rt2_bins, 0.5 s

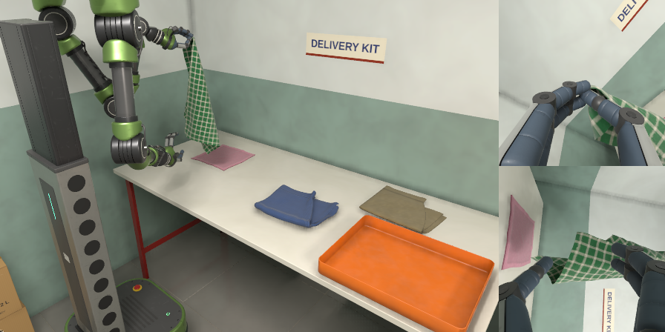R 435 25 1022, 85 50 14, -24 14 96, 77, tips 0 -48 145, 12 46 147, -12 47 147. L 559 30 1497, 100 0 -1, 0 -53 -85, 0, tips 0 7 143, 12 2 145, -12 0 145. Base. Camera -575 -1377 1704, 66 62 -43, 67 -74 -2

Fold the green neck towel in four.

0 144 130 136 138 94 71 98 128 128 128 128 128 128 128 128 128 127 111 145 127 122 128 255 128 128 128 128 128 128 128 128 128 128 128 128
